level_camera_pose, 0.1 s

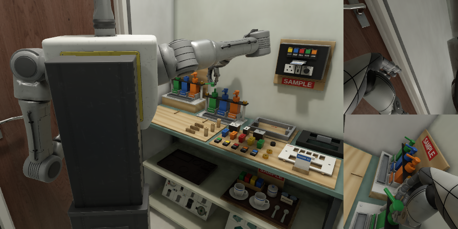R 259 382 1421, 0 100 -1, -51 1 86, 20, tips 16 32 134, 25 70 135, 6 68 135, -11 46 60. L -529 171 877, -32 -90 -30, 94 -35 6, 104, tips 9 10 133, 25 -112 135, 6 -113 135, -11 -113 131. Base. Camera 612, 0 39 92, 100 0 0
R565595605500600499449501586020t500500500i500500500m500500500r500500500 L368543469468410470594465506104t500500500i500500500m500500500r500500500 B500500500

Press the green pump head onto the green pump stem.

R570593611501600500438501579005t500513497i499494498m500493497r500499500
